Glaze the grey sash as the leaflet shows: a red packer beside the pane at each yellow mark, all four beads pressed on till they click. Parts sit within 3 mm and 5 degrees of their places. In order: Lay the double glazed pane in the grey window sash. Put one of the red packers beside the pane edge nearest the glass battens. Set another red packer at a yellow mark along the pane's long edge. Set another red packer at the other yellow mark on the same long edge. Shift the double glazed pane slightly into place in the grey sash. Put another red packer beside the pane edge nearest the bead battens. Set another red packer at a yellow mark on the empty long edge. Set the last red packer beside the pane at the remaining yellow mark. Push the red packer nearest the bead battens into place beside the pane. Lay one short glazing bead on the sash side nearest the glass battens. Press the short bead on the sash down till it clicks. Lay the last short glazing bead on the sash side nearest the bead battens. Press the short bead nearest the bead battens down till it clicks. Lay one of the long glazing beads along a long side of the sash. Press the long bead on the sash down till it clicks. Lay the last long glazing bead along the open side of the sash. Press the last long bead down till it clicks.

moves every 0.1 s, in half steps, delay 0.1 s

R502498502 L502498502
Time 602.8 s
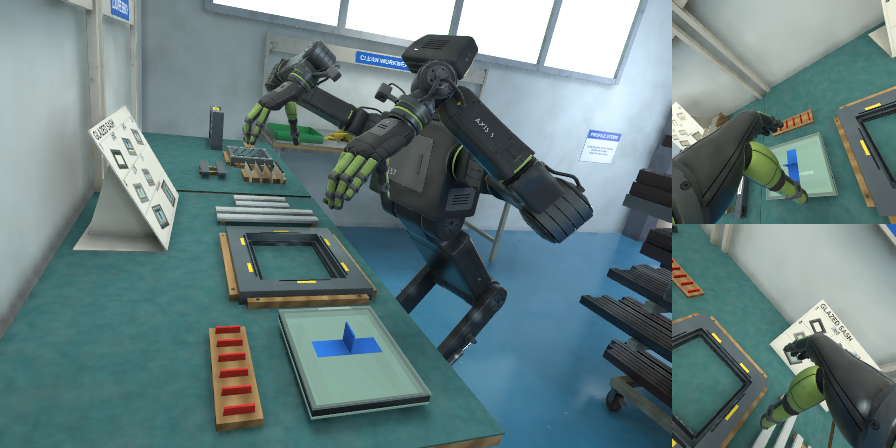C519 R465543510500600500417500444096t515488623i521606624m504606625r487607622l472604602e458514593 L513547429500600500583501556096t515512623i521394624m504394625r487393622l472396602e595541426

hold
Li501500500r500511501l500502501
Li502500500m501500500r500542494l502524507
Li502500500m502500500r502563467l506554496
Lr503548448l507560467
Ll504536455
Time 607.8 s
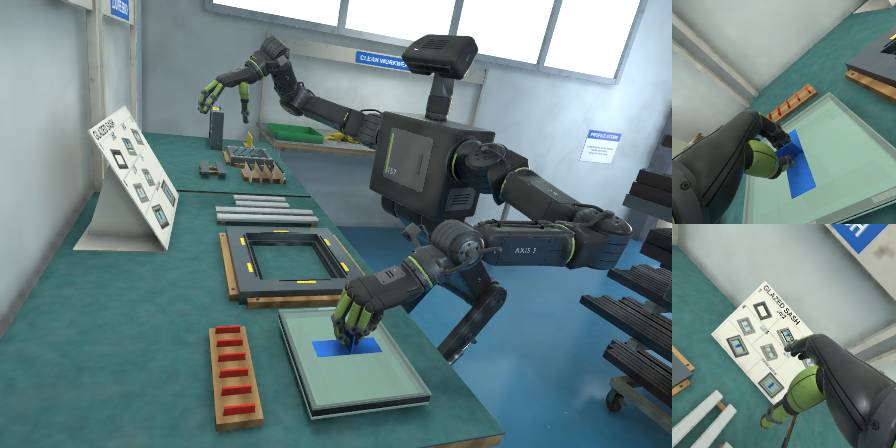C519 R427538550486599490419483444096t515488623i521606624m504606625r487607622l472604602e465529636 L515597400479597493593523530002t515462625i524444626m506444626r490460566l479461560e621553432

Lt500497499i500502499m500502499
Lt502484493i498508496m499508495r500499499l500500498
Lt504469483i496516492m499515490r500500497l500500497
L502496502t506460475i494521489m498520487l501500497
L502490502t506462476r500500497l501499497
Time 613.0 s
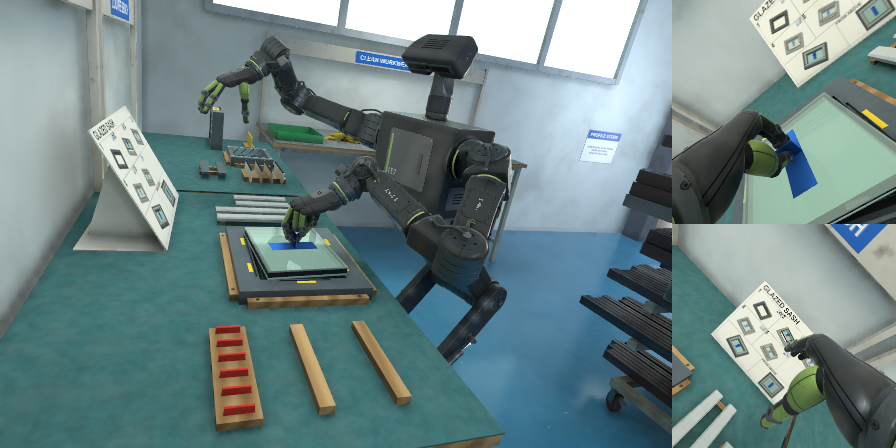C519 R427538551486598490419483444096t515488623i521606624m504606625r487607622l472604602e466528636 L485593486477597494593524528000t516457623i523445625m507447624r490457555l478458551e568572438

L506530503501506496500
L506532503
L506538503
L506542503
L506546503
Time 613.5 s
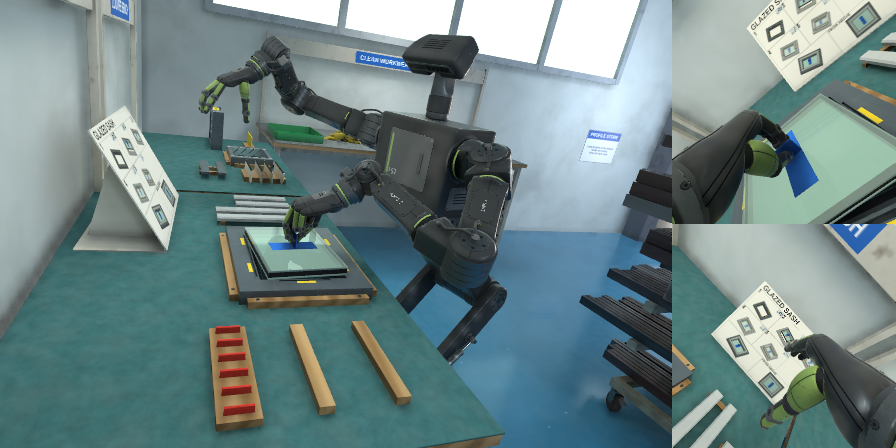C519 R427537551486598490419483444096t515488623i521606624m504606625r487607622l472604602e466528636 L485594486475597494594526524000t516456623i523444626m507446624r490457555l478458551e569573437

hold
L504546503
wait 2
L504534503
L504524503
L502512502
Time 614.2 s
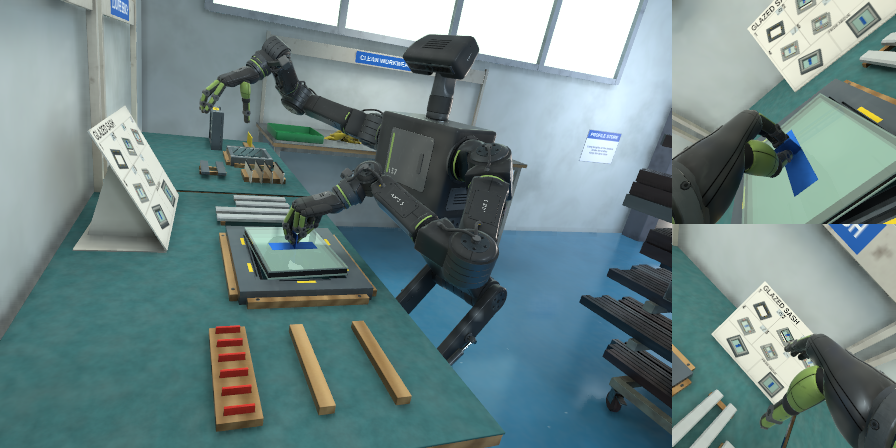C519 R427537551486598490419483445096t515488623i521606624m504606625r487607622l472604602e466528637 L485594486475597494594526524000t516456622i523444626m507446624r490457555l478458551e569573437

L502500502
L504492503
L504484503
L502480500
L502480500e495486495
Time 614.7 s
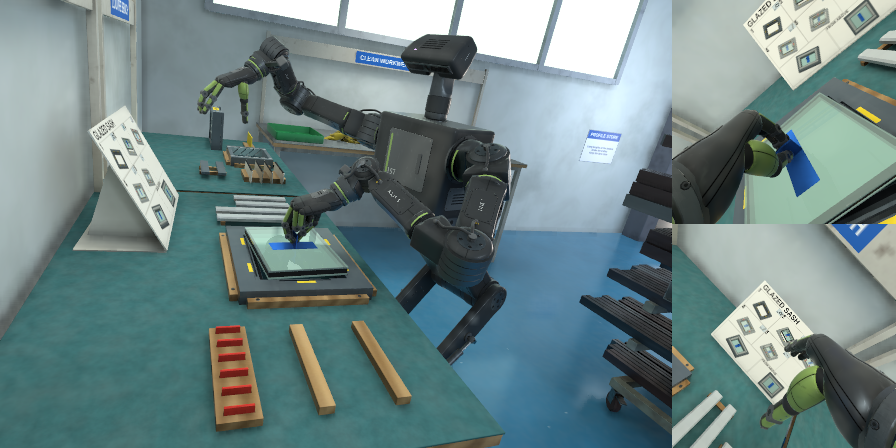C519 R426538550486599490419483444096t515488623i521606624m504606625r487607622l472604602e466528637 L485593486479598495595522524000t517457623i523444626m507446624r490457555l478458551e567571437

L504486501
hold
L502490498
hold
hold
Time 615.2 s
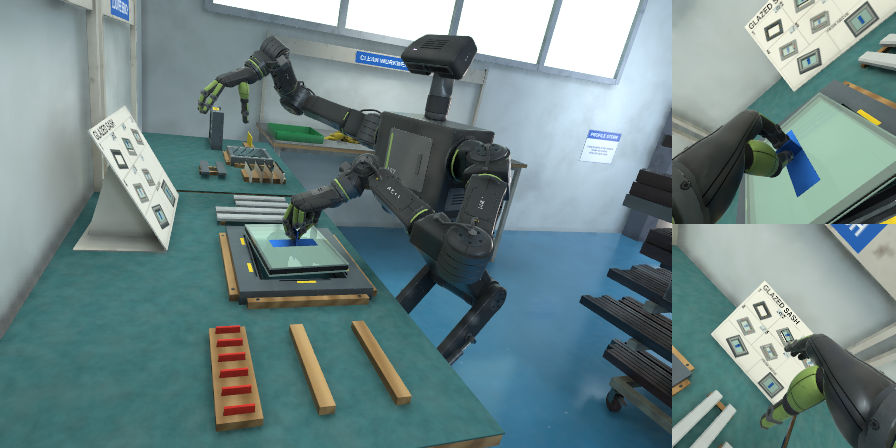C519 R426538551486599490419483444096t515488623i521606624m504606625r487607622l472604602e466528637 L485591486478598495595522524000t517457623i523444626m507446624r490457555l478458551e567570437

hold
L504492499
L505492497
hold
hold
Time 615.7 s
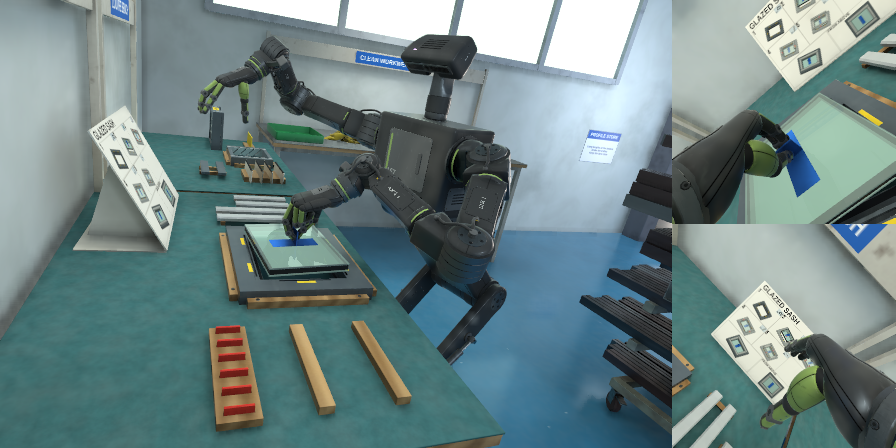C519 R426538551486599490419483444096t515488623i521606624m504606625r487607622l472604602e466528637 L486591486478597495594522524000t517457623i523444626m507446624r490457555l478458551e567570437

hold
L504494501500504500500
L504496501500506502500
L504496499500508502500
L504496499500508502500
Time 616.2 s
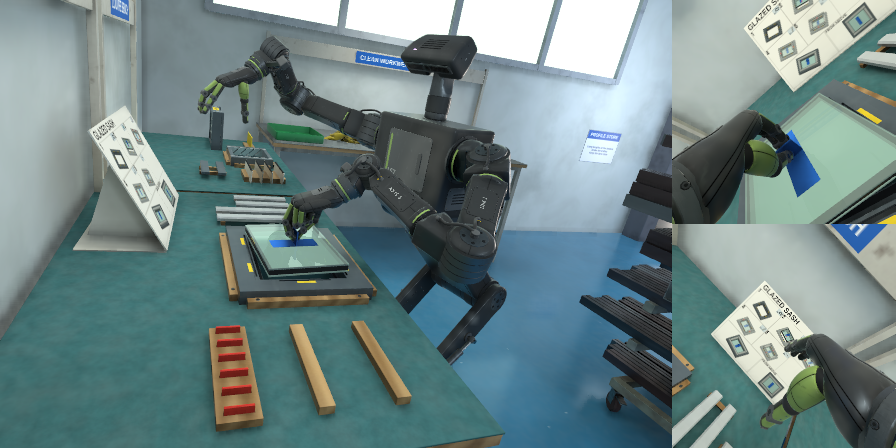C519 R426538551486599490419483444096t515488623i521606624m504606625r487607622l472604602e466528637 L486592486478597495595523521000t517457623i523444626m507447624r490457555l478458551e569570436

L502494498500508502500
L502496500500508500500
hold
hold
hold
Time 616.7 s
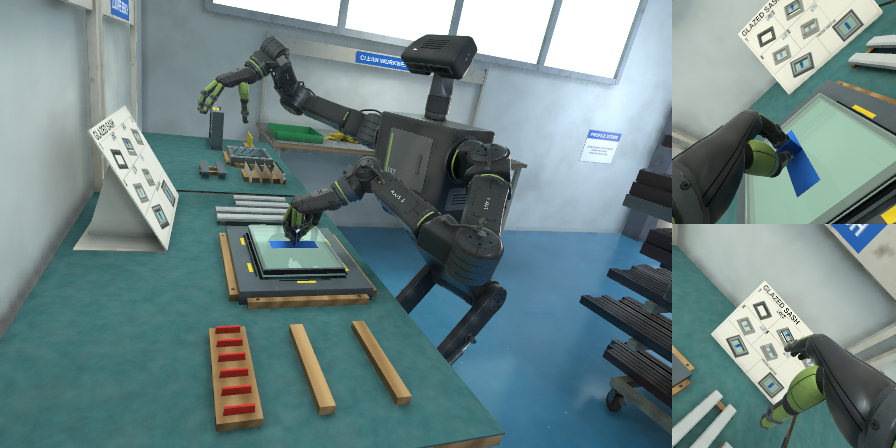C519 R426538551486599490419483444096t515488623i521606624m504606625r487607622l472604602e466528637 L486592486478597496596523515000t517457623i523444626m507447624r490457555l478458551e571570435

L504496501500502502500
L504498501t504463476i496522489
L504502501500500502500
L504504501
L504506501
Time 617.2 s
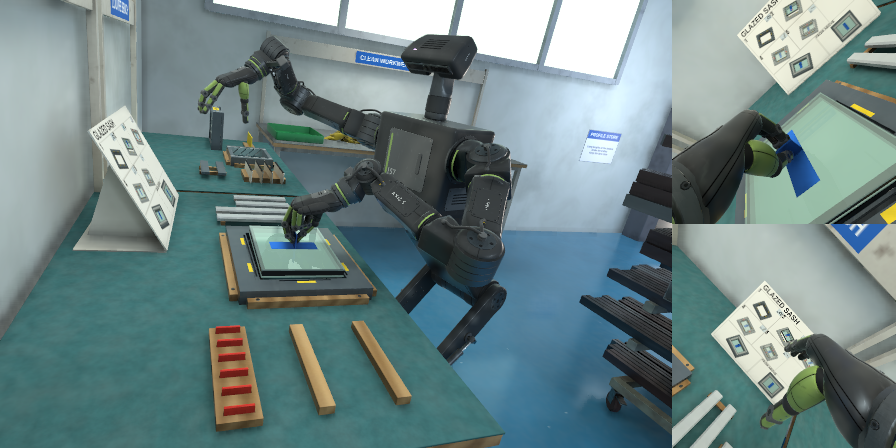C519 R426538551486599490419483444096t515488623i521606624m504606625r487607622l472604602e466528637 L486594486477597496596524514000t517457623i524444626m507446625r490457555l478458551e572571435

L506506503
L506504503
L504502501
L502500500
hold
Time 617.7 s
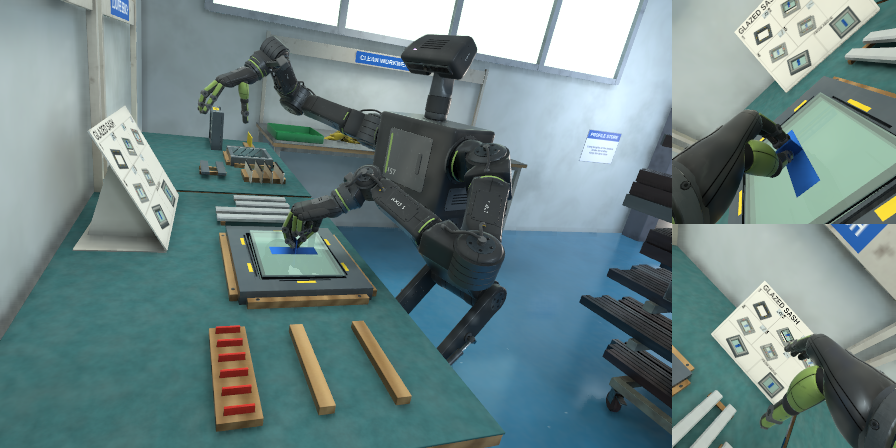C519 R426538551486599490419483444096t515488623i521606624m504606625r487607622l472604602e466528637 L486597486477597496596524515000t517457623i524444626m507446625r490457555l478458551e573573436

hold
hold
L504492501500498500500
L504492501500496500500
L502494500
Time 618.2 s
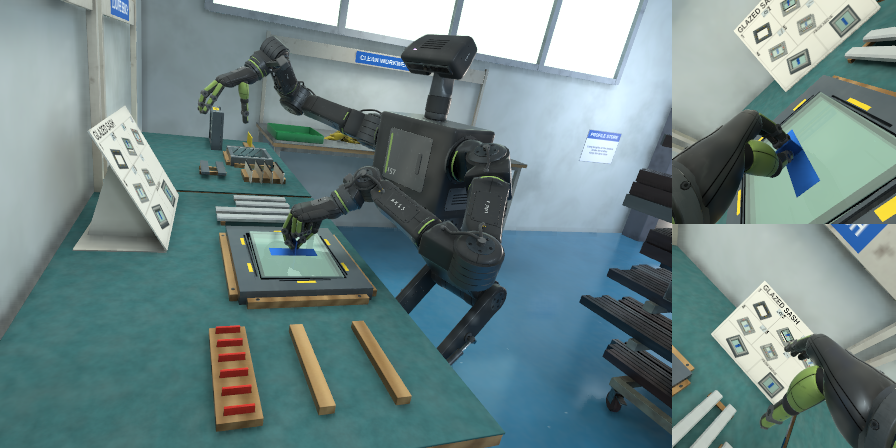C519 R426538550486599490419483444096t515488623i521606624m504606625r487607622l472604602e466528637 L486597486477597496596523516000t517457623i524444626m507446625r490457555l478458551e572573436

L502498498
L504500499
L504502499
L504504501
L504508501
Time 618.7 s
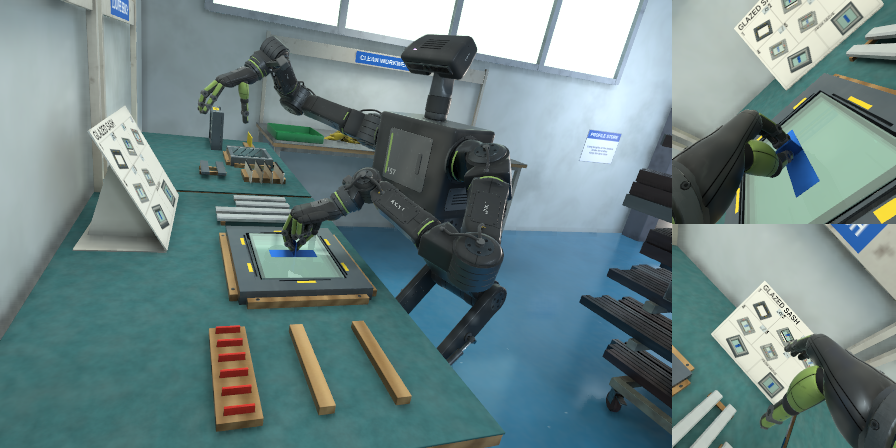C519 R426538551486598490419483444096t515488623i521606624m504606625r487607622l472604602e466528637 L486598486477597496596524516000t517457623i524444626m507446625r490457555l478458551e573574436

hold
hold
L502514500t501480491i497511496m498510495
Lt499500500i500501500m500501500
Lt500502500i500498500m501498500
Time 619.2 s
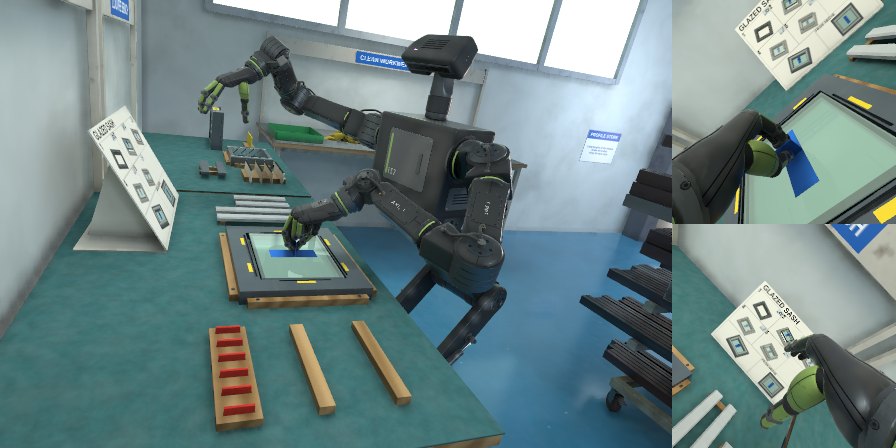C519 R427538551486598490419483444096t515488623i521606624m504606625r487607622l472604602e466528636 L486598486476597495596525516000t516457623i524444626m506446625r490457555l478458551e573574437

L502512498t500504500i500496500m501496500
L502498498t500507500i500494499m500494499r500501502l500501501
L504478501t499509501m499494500r500502506l501502505
L504466501i500498500r500501504l500501504
L504460501t499503501m499499501r500503504l501502504e487476493
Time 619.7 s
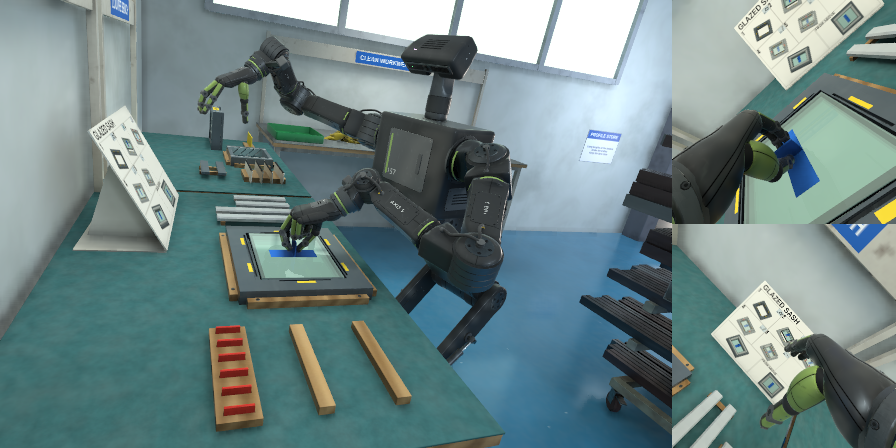C519 R426538550486599490419483444096t515488623i521606624m504606625r487607622l472604602e466528636 L486597486477597496596524516013t516466624i524437625m507438625r490459559l478460554e572573436

L502460500i500501500r500501505l501501504e485474495
L502462500l501500504
L502462498r500499503
L502464498r500500502
L502476498l500500501
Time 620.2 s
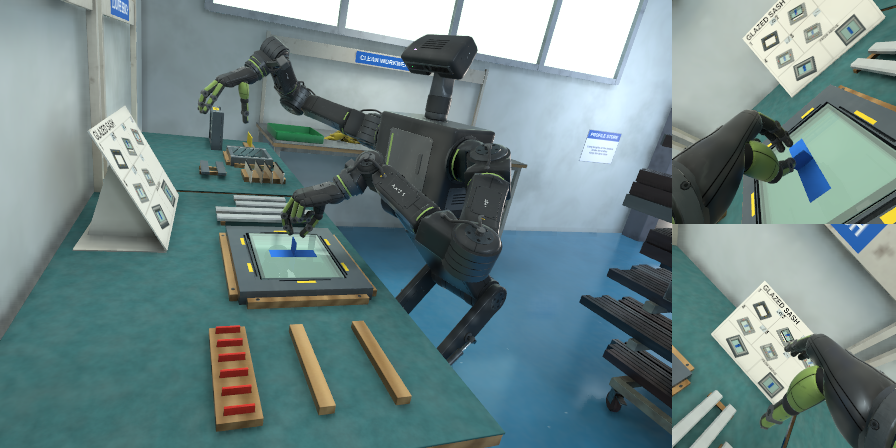C519 R426538551486598490419483444096t515488623i521606624m504606625r487607622l472604602e466528637 L486586486477597496596524516015t515468624i524438625m506438625r490460565l479461559e568567435

hold
hold
hold
B499502497
B498509489
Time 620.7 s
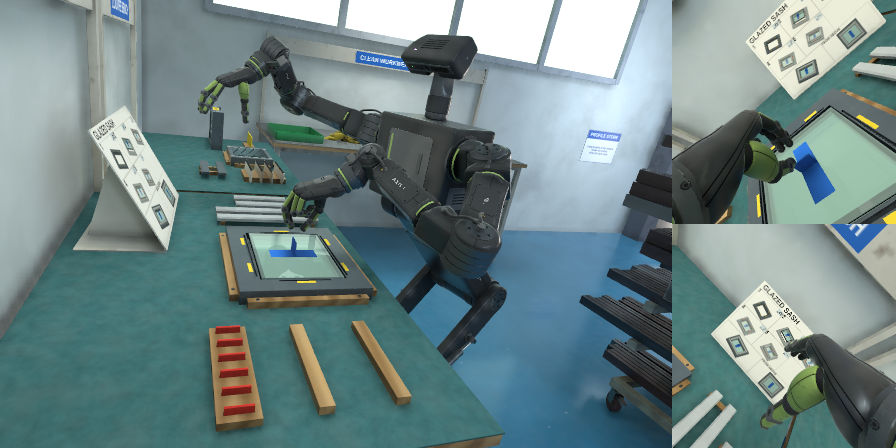C519 R426538551486599490418483445096t515488623i521606624m504606625r487607622l472604602e466528637 L486585486477597496596523516015t515468624i524438625m506438625r490460566l479461560e568566435

B496519478
B493530467
B491539456
B490547447
B489554440
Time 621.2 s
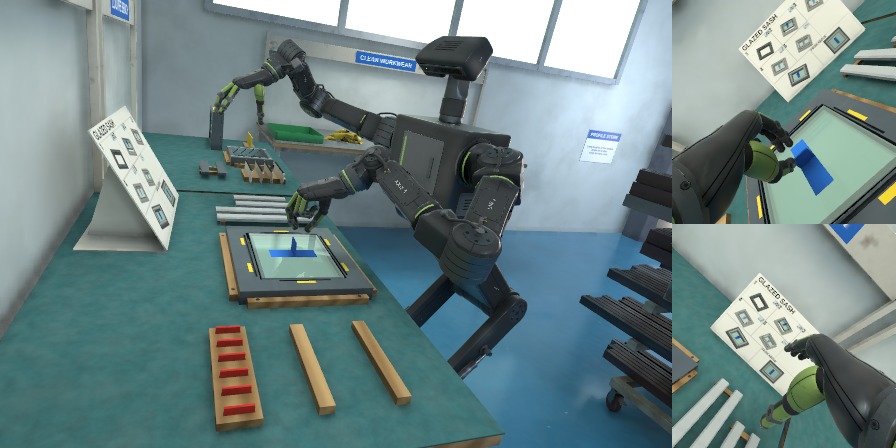C519 R440537558484598492412483457096t515488623i521606624m504606625r487607622l472604602e491528637 L490585486476597499597524502015t515468624i524438625m506438625r490460566l479461560e564566423

B488559434
B488563429
B488564427
L502498498 B487564427
B487564428
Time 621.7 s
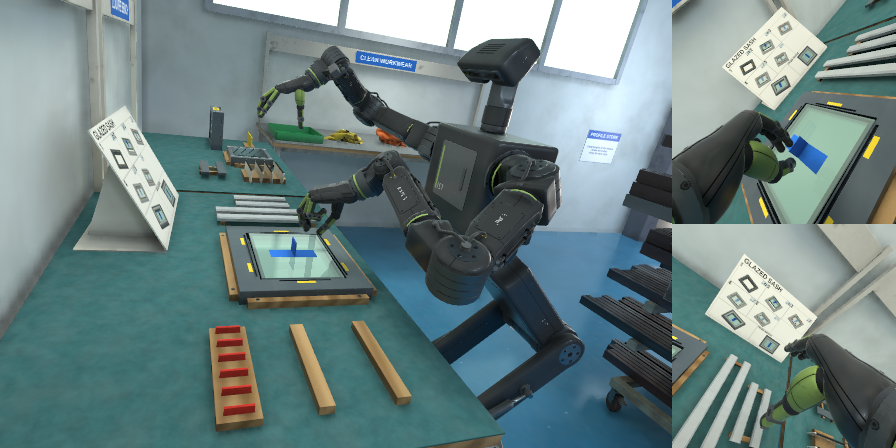C519 R468538567483598497403483482096t515488623i521606624m504606625r487607622l472604602e539528630 L497585484477597505594524476015t515468624i524438625m506438625r490460566l479461560e552566404

B488560432
B489556437
B490549444
B491542452
B493533463
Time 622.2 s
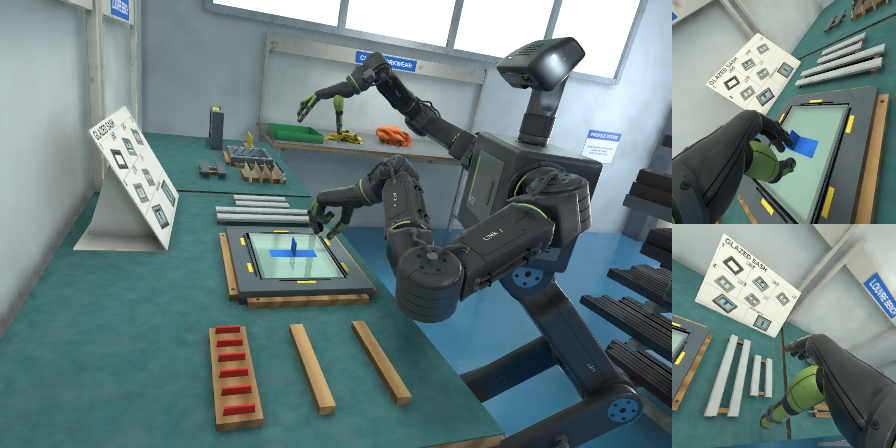C519 R494537568483598501402483505096t515488623i521606624m504606625r487607622l472604602e577528614 L502585481479597511586524455015t515468624i524438625m506438625r490460566l479461560e537566391

B495523474
B497513485
hold
hold
hold
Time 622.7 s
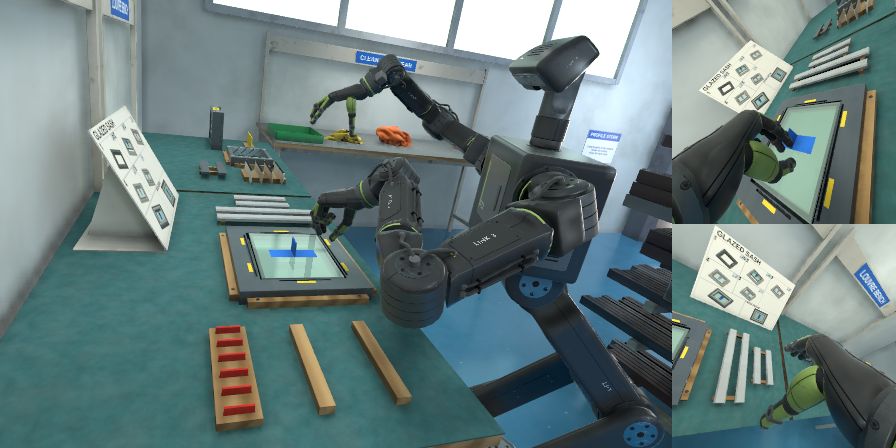C519 R499538568483598502402483510096t515488623i521606624m504606625r487607622l472604602e584528609 L503585480479597512584524451015t515468624i524438625m506438625r490460566l479461560e533566389

hold
hold
L494498479500504500500
L483502460498510500500
L471504438498516498500
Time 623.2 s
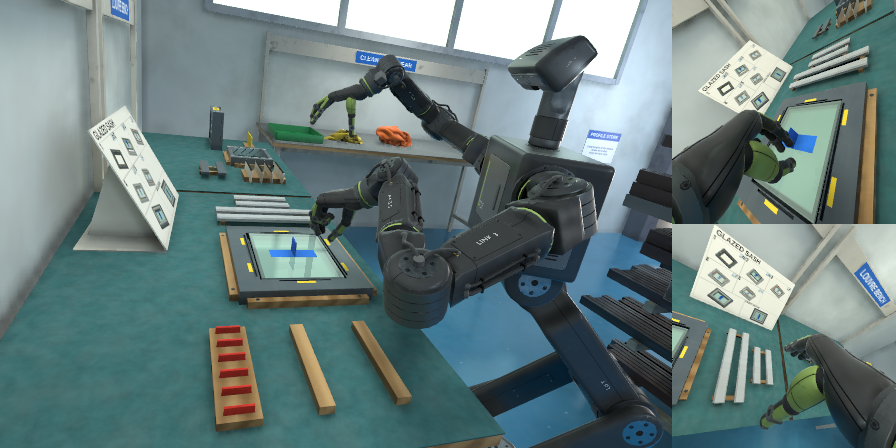C519 R499538568483598502402483510096t515488623i521606624m504606625r487607622l472604602e584528609 L501585476480597511582523448015t515468624i524438625m506438625r490460566l479461560e536566384

L462504422498522498500
L457506413496524497500
L456506408496524497500
L456504410498524498500
L456504410496524497500
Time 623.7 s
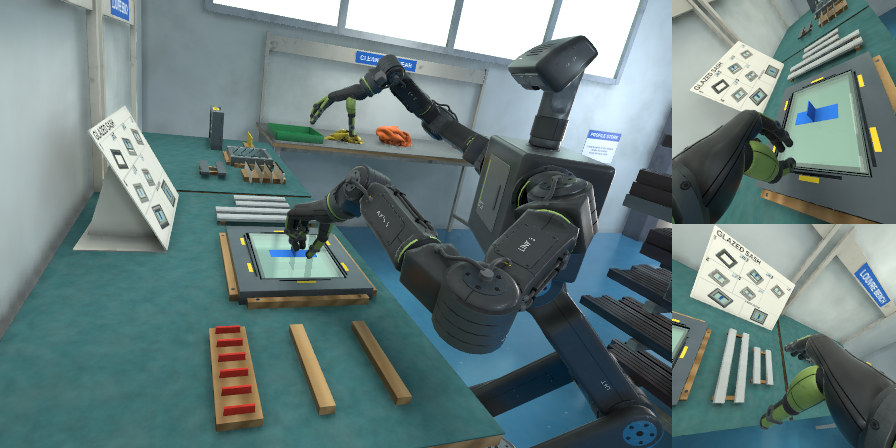C519 R499538568483598502402483510096t515488623i521606624m504606625r487607622l472604602e584528609 L490587453486598512569519430015t515468624i524438625m506438625r490460566l479461560e550559365

L456506410496524497500
L458506411496524497500
L458506411496524497500
L458506411496524497500
L459508413494526497500
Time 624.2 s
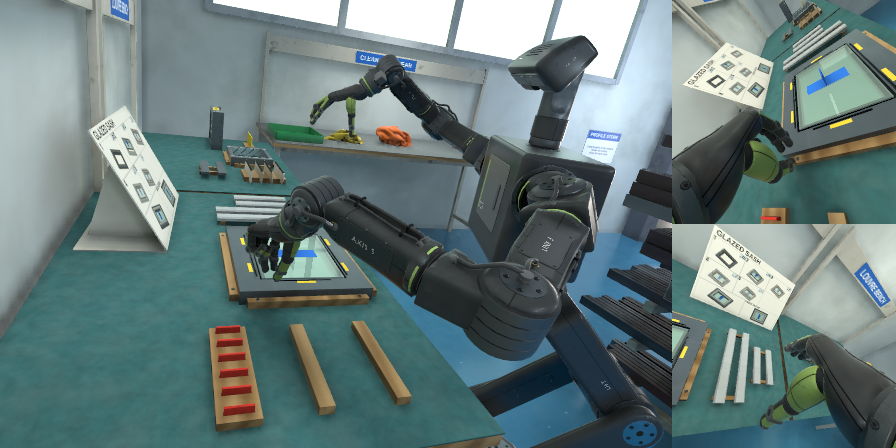C519 R499538568483598502402483510096t515488623i521606624m504606625r487607622l472604602e584528609 L477589428491599512552514416015t515468624i524438625m506438625r490460566l479461560e555557361

L459510415494526497500
L458516419496526497500
L463526426494524497500
L475528447496518497500
L487524469496510499500e481498517
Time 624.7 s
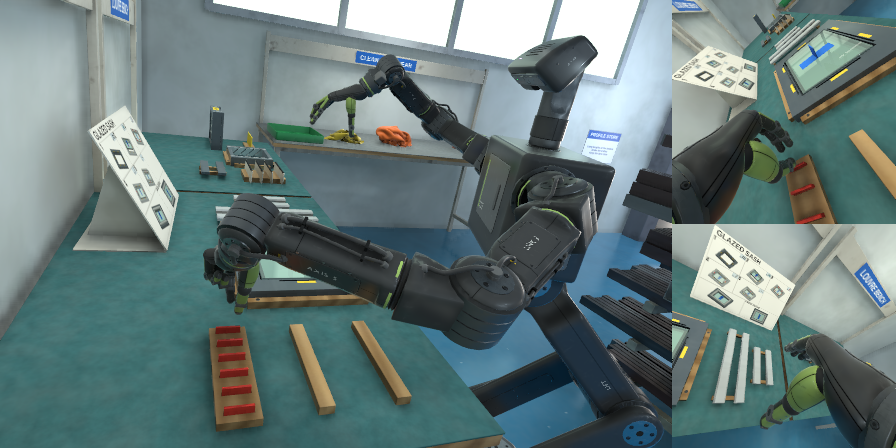C519 R499538568483599502402483510096t515488623i521606624m504606625r487607622l472604602e584528609 L467595408497599510533510406015t515468624i524438625m506438625r490460566l479461560e546558368

L496512487
L501502496498502502500
hold
L500498500500500500500
hold
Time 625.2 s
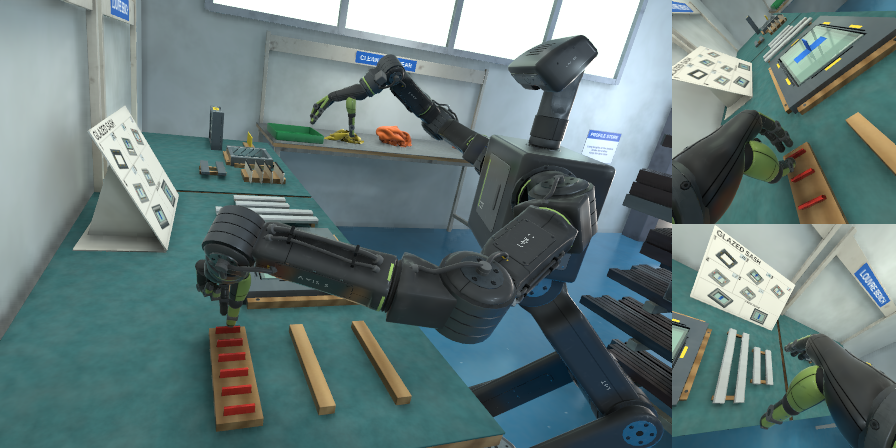C519 R499538568483598502402483510096t515488623i521606624m504606625r487607622l472604602e584528609 L466597406497600509530509405015t515468624i524438625m506438625r490460566l479461560e545558369

hold
hold
R502498500
L502498500
L502498502
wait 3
